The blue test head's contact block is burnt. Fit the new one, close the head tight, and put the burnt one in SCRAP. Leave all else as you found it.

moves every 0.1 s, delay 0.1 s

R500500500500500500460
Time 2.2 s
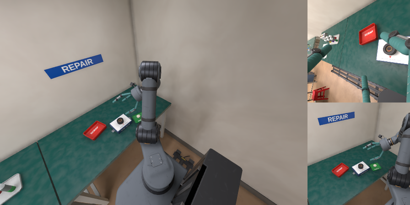C544 R440634382418554480491522597128e498553355

R498504501499501498460
R495511502496503494460
R492519502495505489460
R490524503496506483460
R489528504497507478468
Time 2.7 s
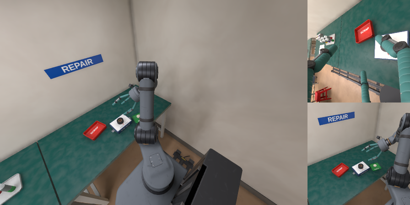C544 R437642383426565482501529596097e492553353

R488532504498508474500
R487534505500509472500
R488534505501510471500
R490534505502511471500
R493534505503511471500
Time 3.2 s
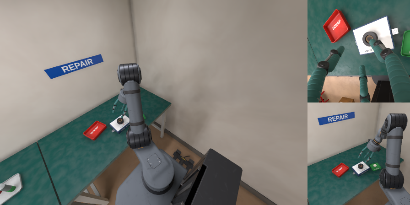C544 R431659386463593490530522593074e472554349

R495531504504511474500
R498527503504511478500
R500522502504510483500
R501517501503509488500
R502511500502507493500
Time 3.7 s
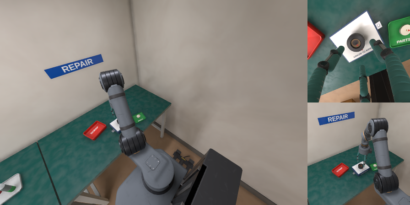C544 R429673387497600499552502586074e454561348

R502505500
hold
hold
R499502500500500500494
R492511502
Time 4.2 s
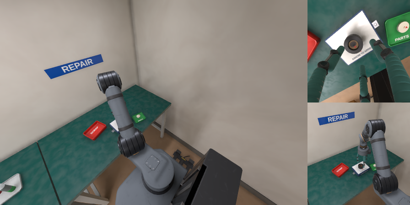C544 R429674387500600500554500584074e452562348

R486521505
R488526504
R495525502
R499519500
R501512500500500500480
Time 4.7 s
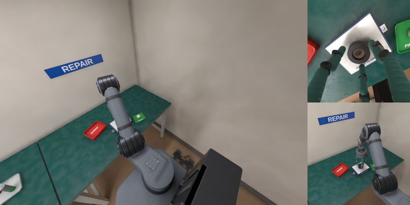C544 R425686388500600500554500584068e447570353

R500506500
hold
hold
hold
hold
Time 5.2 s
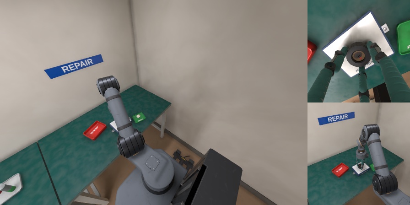C544 R425687388500600499554500584056e447571353

R500500501501499500500
R500500501501493500500
R500500500500484500500
R500500500500466500500
R500500500500449501500
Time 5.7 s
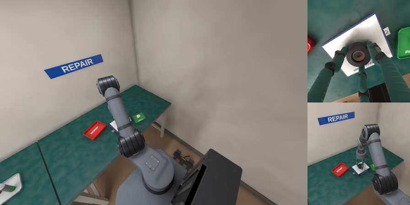C544 R425687388500600500530500595056e447571354

R500500500500441501500
R500500500500440501500
R500500500499440501500
R500500500499440501500
R500500500499440500500
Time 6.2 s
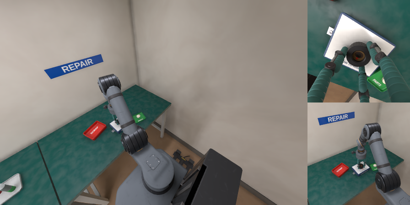C544 R425687388500600501428500569056e448570355

R500500500499440500500
R500500500499440500500
R500500500499440500500
R500500501499440500500
R500500501499440500500
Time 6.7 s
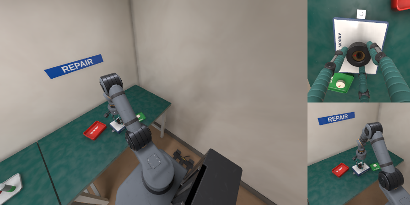C544 R425687388500600501406500465056e450569357

R500500501499440499500
R500500501499440499500
R500500501499440499500
R500500501499439499500
R500500501499440499500
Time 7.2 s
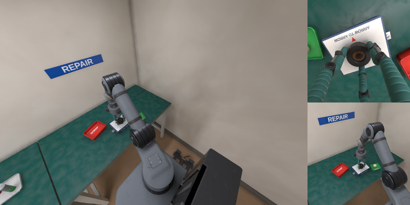C544 R425687388500600500490500400056e452570358

R500500501499440499500
R500500501499439500500
R500500501499440500500
R500500501500440500500
R500500501500444500500
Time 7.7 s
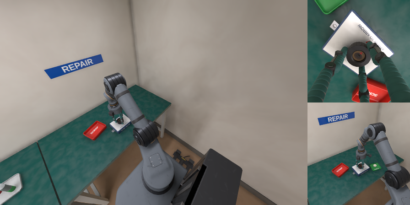C544 R425687388500600500585500448056e454571359

R500500502500464500500
R500500502500487500511
hold
R500500501
hold
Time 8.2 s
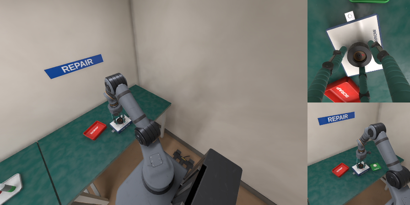C544 R425687388500600500597500477067e455571359

hold
hold
hold
R500500500500525500500
R500500500500550499500
R500500500500560499500
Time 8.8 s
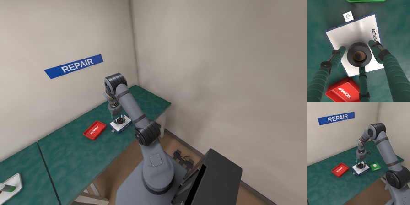C544 R425687388500600500589500454067e454571359

R500500500500559500500
R500500500501560500500
R500500500501560500500
R499500499500560500500
R500500499500560500500
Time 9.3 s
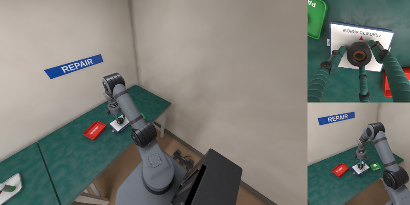C544 R425687388500600500498500400067e452570358

R500500500500561500500
R500500500500560500500
R500500500500561499500
R500500500501560499500
R500500500501560500500
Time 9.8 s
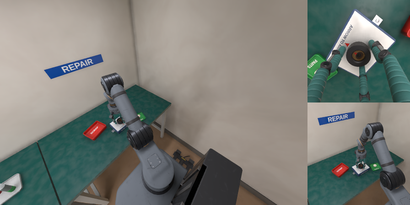C544 R425687388500600499409500459067e450570357

R500500499501561500500
R501500500500561500500
R500500500500560500500
R500500500500560499500
R500500500500560499500
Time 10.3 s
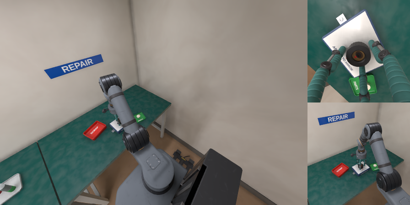C544 R425687388500600500423500564067e448570355

R500500500501561499500
R500499500501561500500
R500499499501560500500
R500500500500556499481
R500501500500535499500
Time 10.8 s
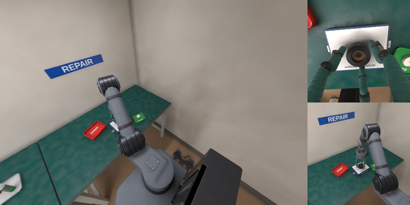C544 R425687388500600500525500597067e447571353

R499500500500513500500e501499502
R500500500
R501500500500498500500
R501500500500492500500
R500500500500484500500
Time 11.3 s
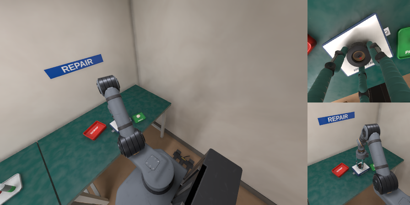C544 R425687388500600500542500591056e447571354

R500500500500467500500
R500500500500450500500
R500500500500442500500
R500500501500441500500
R500500501500442500500
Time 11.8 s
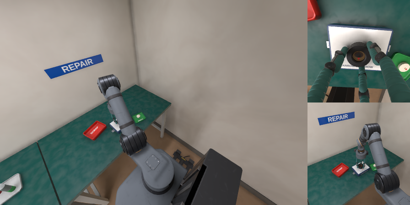C544 R425687388500600500467500594056e448570355

R500500501499441500500
R500500501499441500500
R500500501499441500500
R500500501499441500500
R500500501499441500500
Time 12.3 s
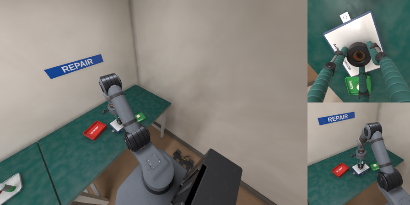C544 R425687388500600501401500514056e449569356

R500500501499440500500
R500500501499441500500
R500500501499441500500
R500500501499441500500
R499500501499441500500
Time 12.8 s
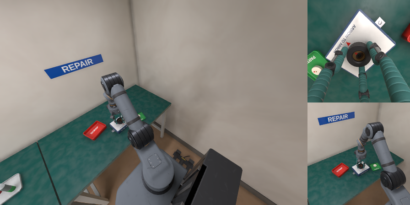C544 R425687388500600501443501418056e452569357

R499500501499442499500
R499500501499442499500
R500500501499442500500
R500500501499441500500
R500500501499441500500
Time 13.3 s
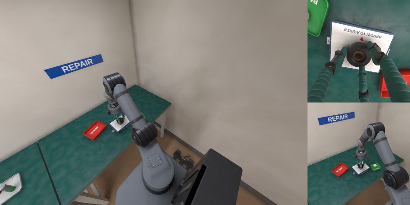C544 R425687388500600500546500411056e453570358

R500500501499441500500
R500500501499444500500
R500500501499465500500
R500500501500488500511
hold
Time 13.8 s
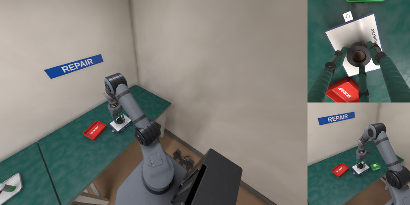C544 R425687388500600500597500477056e455571359

hold
R500500500
hold
hold
R500500500500525500500
